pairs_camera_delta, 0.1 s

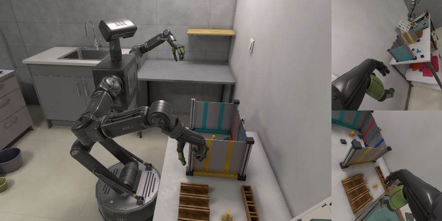R 90 169 735, 8 94 33, 92 -20 33, 45, tips 15 17 124, 24 77 125, 6 77 125, -10 41 66, -21 38 59. L 95 -378 1557, 20 95 22, -51 -9 85, 44, tips 15 -17 124, 23 -76 125, 6 -76 125, -10 -40 66, -21 -39 60. Base. Camera 793, 0 -87 -50

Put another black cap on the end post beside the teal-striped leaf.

R: position x=+1 y=-7 z=+6 rotation rx=+0.0 ry=-1.3 rz=-0.7 grip=+1 thumb thumb_x=+0 thumb_y=-1 thumb_z=+0 index index_x=+0 index_y=+1 index_z=+0 middle middle_x=+0 middle_y=+1 middle_z=+0 ring ring_x=+0 ring_y=+0 ring_z=+0 little little_x=+0 little_y=+0 little_z=+0 | L: position x=+1 y=+0 z=+2 grip=+1 thumb thumb_x=+0 thumb_y=+0 thumb_z=+0 index index_x=+0 index_y=+0 index_z=+0 middle middle_x=+0 middle_y=+0 middle_z=+0 ring ring_x=+0 ring_y=+0 ring_z=+0 little little_x=+0 little_y=+0 little_z=+0
